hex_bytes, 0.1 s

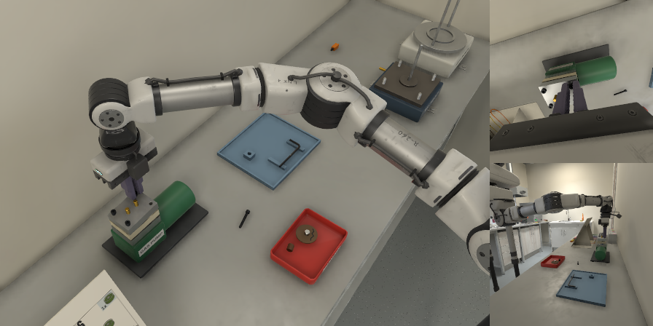R -199 714 552, 1 100 1, 63 -1 78, 8. Base. Camera 866, 2 75 66, 100 -3 0

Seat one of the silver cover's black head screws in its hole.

8048007F8800800800FFF800800800
